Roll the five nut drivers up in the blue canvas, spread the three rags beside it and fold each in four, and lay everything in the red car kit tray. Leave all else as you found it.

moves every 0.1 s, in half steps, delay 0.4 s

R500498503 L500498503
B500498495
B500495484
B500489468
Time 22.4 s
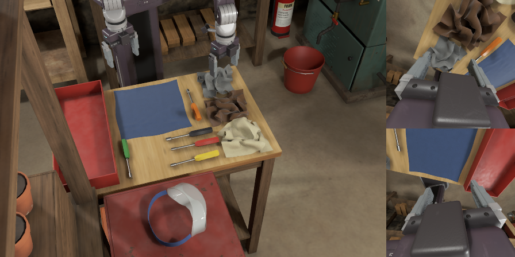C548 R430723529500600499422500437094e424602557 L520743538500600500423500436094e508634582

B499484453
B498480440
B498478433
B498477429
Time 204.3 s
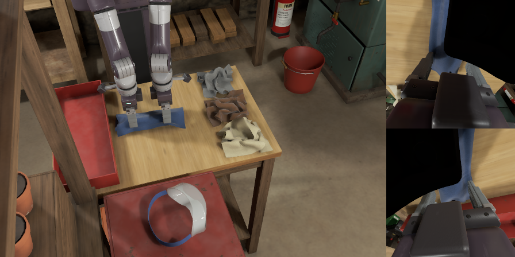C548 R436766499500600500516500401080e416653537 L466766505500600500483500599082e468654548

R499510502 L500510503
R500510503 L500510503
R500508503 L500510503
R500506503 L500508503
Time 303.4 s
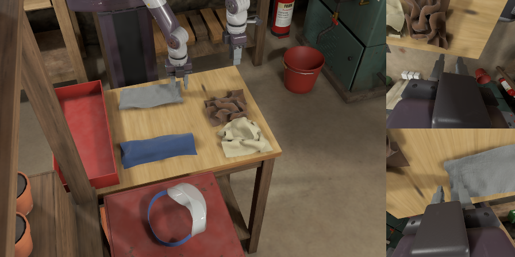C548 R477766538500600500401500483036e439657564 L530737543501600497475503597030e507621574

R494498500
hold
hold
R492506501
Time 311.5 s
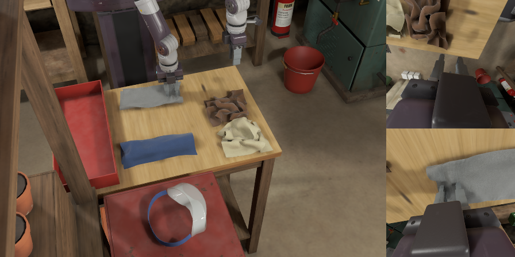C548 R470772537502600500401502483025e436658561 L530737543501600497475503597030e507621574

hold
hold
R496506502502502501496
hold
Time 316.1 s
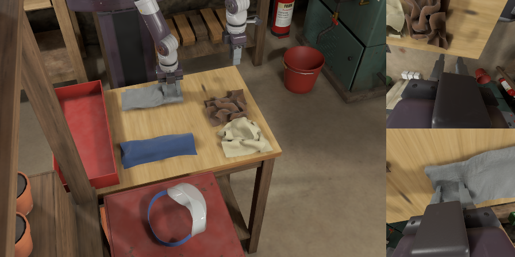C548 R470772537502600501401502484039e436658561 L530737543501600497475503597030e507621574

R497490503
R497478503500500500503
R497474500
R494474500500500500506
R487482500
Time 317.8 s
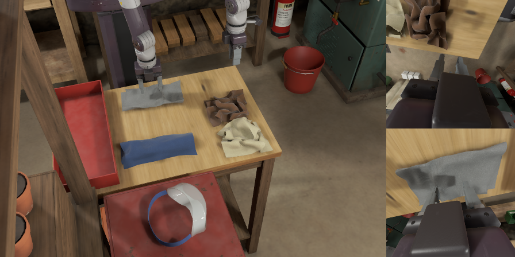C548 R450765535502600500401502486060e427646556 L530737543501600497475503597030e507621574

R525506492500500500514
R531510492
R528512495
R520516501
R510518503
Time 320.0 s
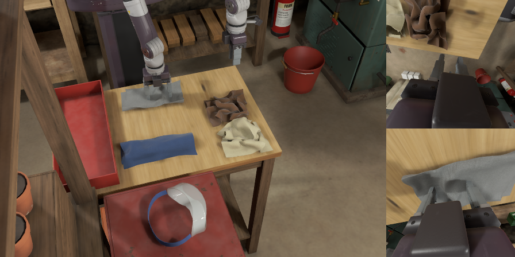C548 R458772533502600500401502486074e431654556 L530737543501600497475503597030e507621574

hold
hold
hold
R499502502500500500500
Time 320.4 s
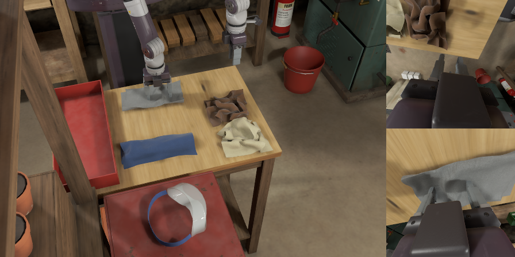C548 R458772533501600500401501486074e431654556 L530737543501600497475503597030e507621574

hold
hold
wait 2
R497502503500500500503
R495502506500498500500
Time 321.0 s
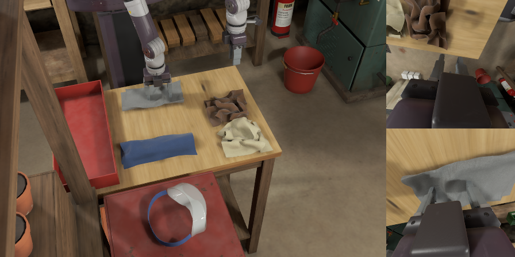C548 R458772533501600500401501486074e431655556 L530737543501600497475503597030e507621574

R494502510500498500503
R494504513501498498500
R494502516501498498504
R493502518500498500500
R494504516500498500503
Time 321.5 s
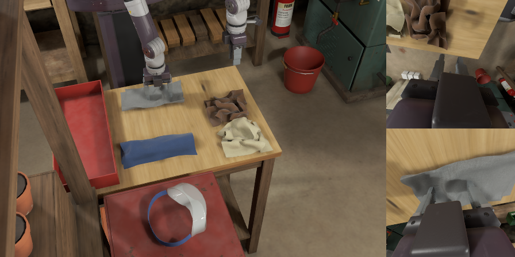C548 R458772533500600500401500485080e431654557 L530737543501600497475503597030e507621574

R493504515500498500500
R493502515501498498503
R492502512501498498500
R495504509
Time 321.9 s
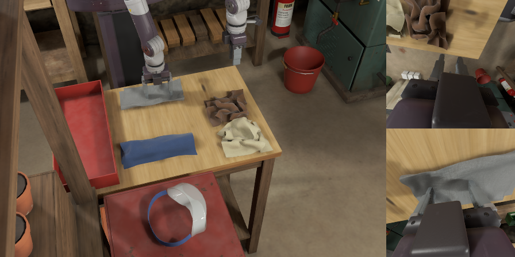C548 R457772536501600499401501484086e431654558 L530737543501600497475503597030e507621574

hold
hold
hold
R495502506
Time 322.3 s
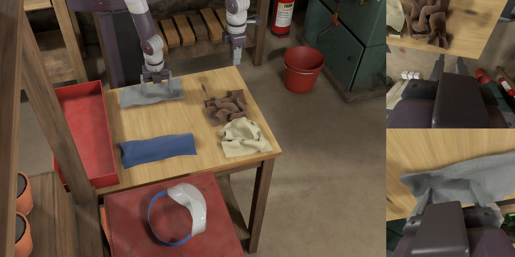C548 R457772538501600499402501482089e432653559 L530737543501600497475503597030e507621574

R494502510
R494502513500498500500
R493502518500496500500
R493502520
R492502522501496498500
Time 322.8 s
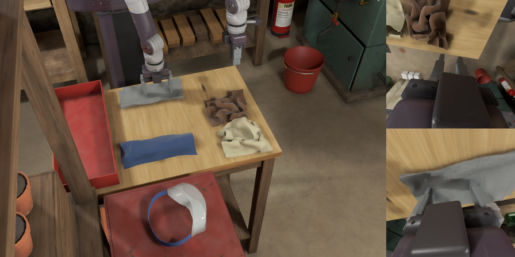C548 R456772538501600499402501482089e432653559 L530737543501600497475503597030e507621574

R492502522
R491502523500496500500
R491502523500496500500
R492502522501496498500
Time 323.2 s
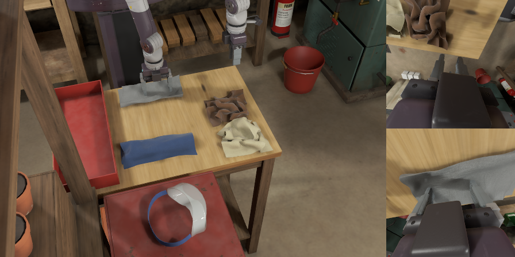C548 R456772541501600499402501480089e432652560 L530737543501600497475503597030e507621574

R492502522
R492502519502496501500
R494502516
R494502513
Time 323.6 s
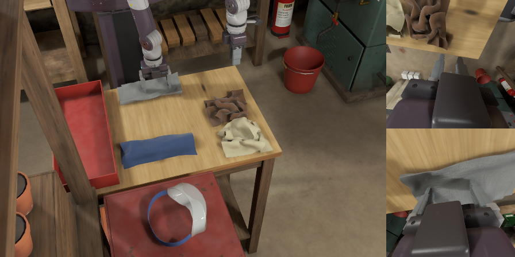C548 R455772545501600499403501477089e433651562 L530737543501600497475503597030e507621574

R495502509
hold
R496502505
hold
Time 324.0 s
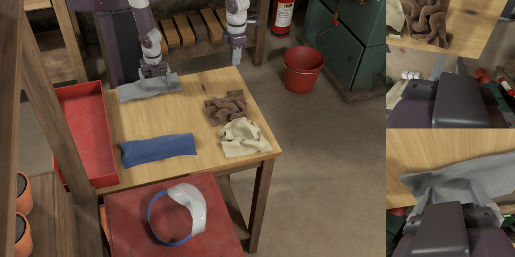C548 R454772549500600499403500475089e433650564 L530737543501600497475503597030e507621574

hold
R496490505500496500497
R496478505500494500494
R497466503500494500500
R497460503500494500496
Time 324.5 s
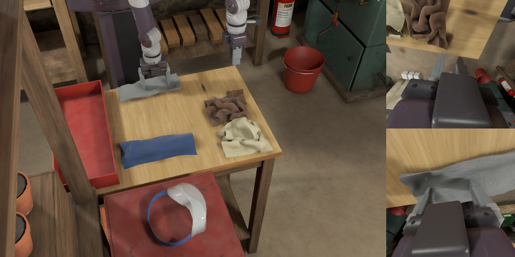C548 R454772549501600500403501475089e433650564 L530737543501600497475503597030e507621574

R497464503500494500500
R497474503502494501500
R497486503
hold
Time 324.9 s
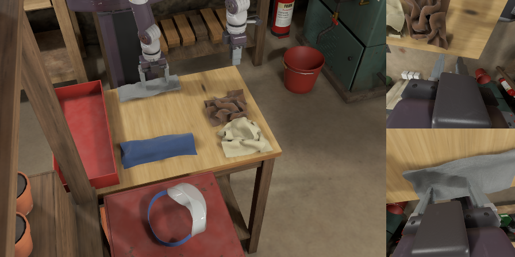C548 R453768550501600500404500472083e432646565 L530737543501600497475503597030e507621574

hold
hold
B499503500
B494511500
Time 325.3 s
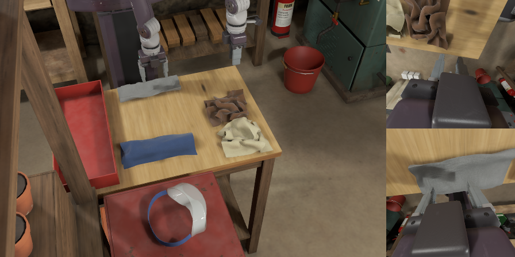C548 R453763550500600500405500468079e431641566 L530737543501600497475503597030e507621574

B488523500
B483535500
B478545500
B475552500
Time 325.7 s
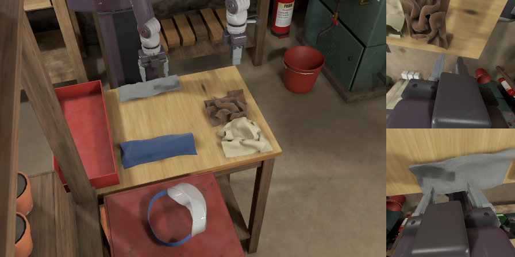C548 R454763551500600500405500468079e432641566 L530737543501600497475503597030e507621574

B473556500
B473557500
B473555500
R497498500 B476548500
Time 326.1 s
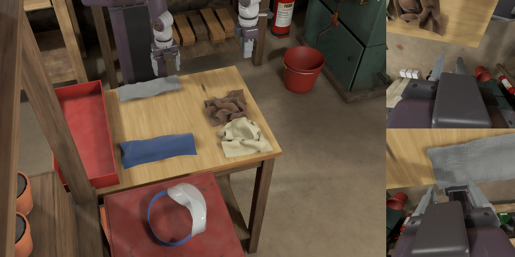C548 R467763563500600500405500468079e443641576 L544737555501600497475503597030e519620585

B480541500
B485530500
B491518500
hold
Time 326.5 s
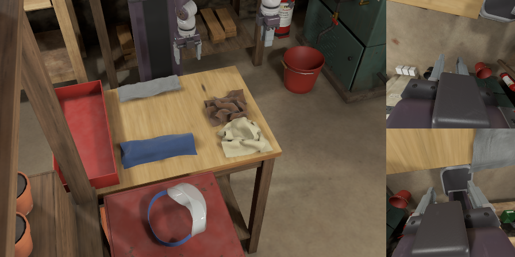C548 R488763580500600500405500468079e463641593 L565737572500600497475503597030e539621602

hold
hold
hold
hold
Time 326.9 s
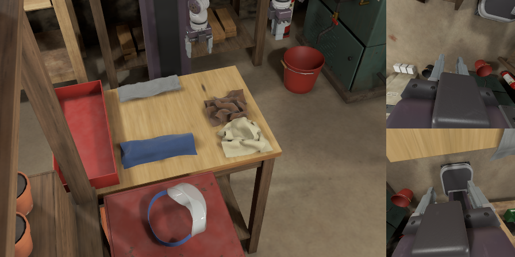C548 R498762588500600500405500468079e475641603 L574737581500600497475503597030e550621611

hold
hold
hold
R491498498500496497500 L494498498
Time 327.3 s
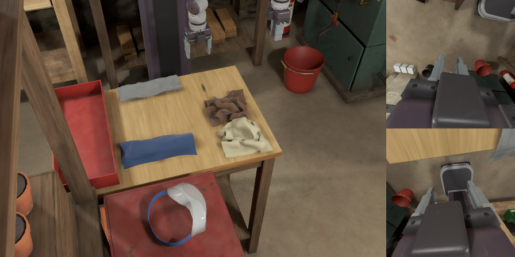C548 R497763587500600500405500468079e475641603 L573737580501600497475503597030e550621611

R487498500497490495497 L493498496
R484498500495484493500 L491498495
R480498499494482495500 L490498494
R477500496492480494500 L486498491
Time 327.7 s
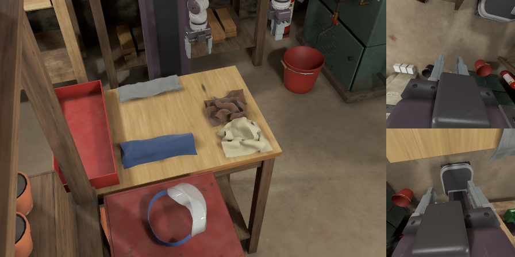C548 R497763587500600500405500468079e475641603 L573737580501600497475503597030e551621612

R475500495491478492500 L485498490
R475500495489476491500 L483496489
R474500496489474491497 L483496486
R471500497488472492500 L483498486500500500500
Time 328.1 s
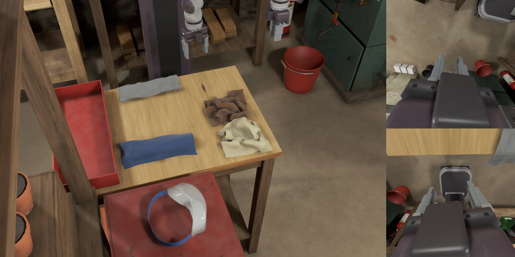C548 R494763587505600497410503457076e473640603 L572737579501600497475503597030e550621611

R473500495485472493500 L482500487
R473500495485472493500 L480498486
R473500495484472494500 L479498485502500501500
R473500495483472496500 L479498485
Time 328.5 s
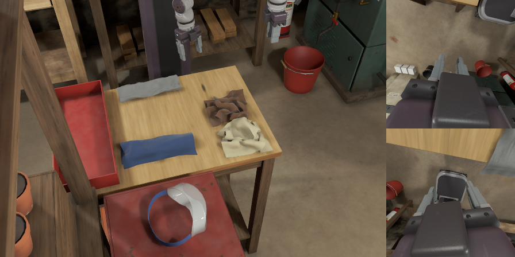C548 R489763586512599491420504440073e470639602 L569737576501600497475503597030e548621609

R474500496483472496496 L480500483
R477500496483474496500 L480498483
R480502496483476499496 L479498485
R481504497482476500500 L477498483
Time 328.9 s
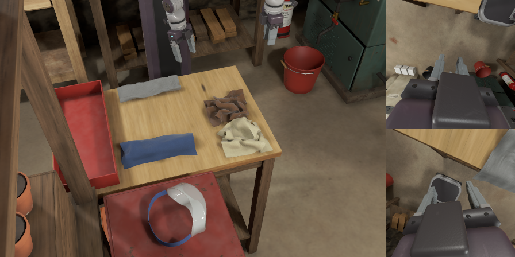C548 R483763585520597483435500424073e465639601 L565737572500600498475502597030e545622607

R481504497482476500500 L479500482
R483504496479476500500 L477500481
R483508496479478500497 L476502479
R484510497477478502500 L472502477
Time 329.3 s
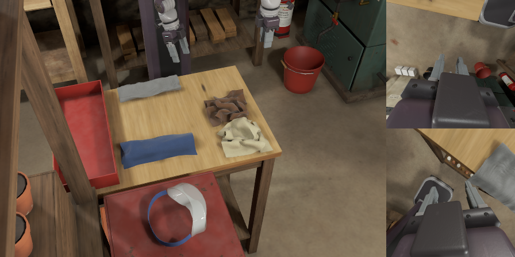C548 R479764583525593475451490414068e462640600 L561737568500600498475502597030e543623605

R485510496477478502500 L472502477
R484510497476476503500 L472502477
R485510496478478505497 L474502478
R487510497478480505500 L474502478
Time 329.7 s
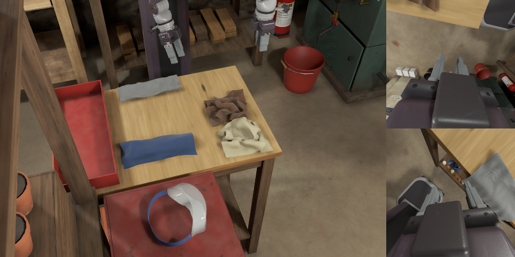C548 R475766582530589466466477409065e461645600 L556738564500600498475502597030e540624602

R488510495476482503500 L476502479
R488510495476484503500 L477502483
R491508495476484506500 L480502486
R491506495477488509500 L485502487
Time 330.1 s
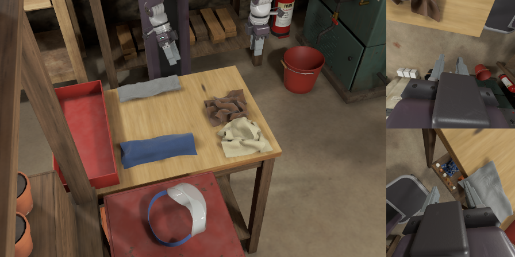C548 R472768581534584457483460410062e460651599 L551739558500600498475502597030e536626599

R492504491475490511497 L485502487
R493504486474492512497 L486502488
R493504486473496514500 L486500491
R494504485471500515500 L486500491
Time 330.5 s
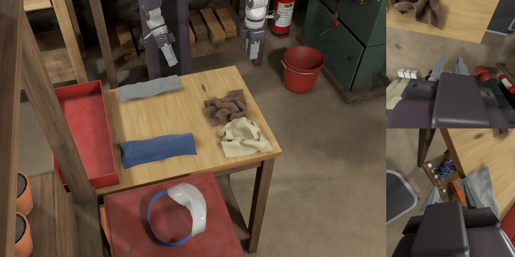C548 R471770580537577447496445417062e460658600 L547739554500600498475502597030e533628597

R497502482473502516500 L486500491
R497502482476504516500 L489500491
R497502485479506516500 L492500494
R498502487484506513500 L493500496
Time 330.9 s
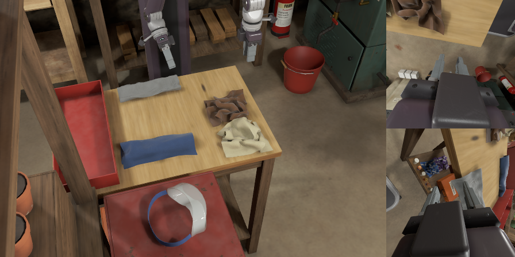C548 R469772577533568435505430429059e463665604 L544740552500600498475502597030e531630596

R499500492489504509500 L494500498
R498498496493502505500
hold
hold
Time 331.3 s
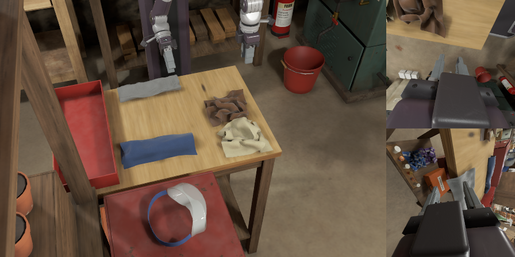C548 R469773573523560423512420442059e468671610 L542741550500600498475502597030e530631595

R499500502
hold
R501502496
R504504485
R505508475
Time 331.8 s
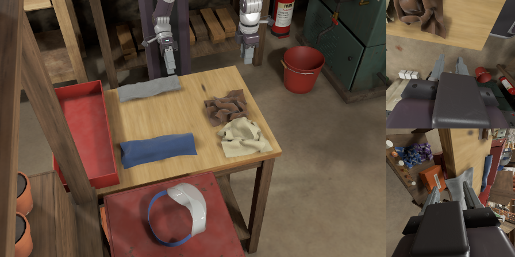C548 R469773572520557421514418445059e470672612 L542741549500600498475502597030e530631595

R503508471
R506506471
R508500472
R505498478
